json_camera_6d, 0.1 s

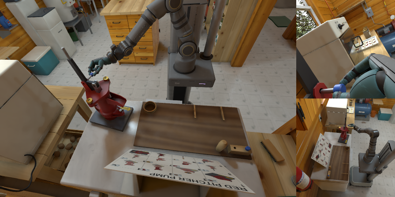R -277 -125 700, -30 89 -34, -94 -21 28, 5, tips 13 27 104, 13 51 105, 5 38 52. Base. Camera 722, -9 -63 -78
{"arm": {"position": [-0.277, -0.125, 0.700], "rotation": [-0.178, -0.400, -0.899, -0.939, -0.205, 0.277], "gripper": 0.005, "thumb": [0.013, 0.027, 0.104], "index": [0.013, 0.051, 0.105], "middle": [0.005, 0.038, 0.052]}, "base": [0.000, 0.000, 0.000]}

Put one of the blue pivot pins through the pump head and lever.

{"arm": {"position": [-0.280, -0.119, 0.696], "rotation": [-0.178, -0.400, -0.899, -0.938, -0.206, 0.278], "gripper": 0.000, "thumb": [0.014, 0.038, 0.100], "index": [0.015, 0.040, 0.101], "middle": [0.005, 0.038, 0.053]}, "base": [0.000, 0.000, 0.000]}
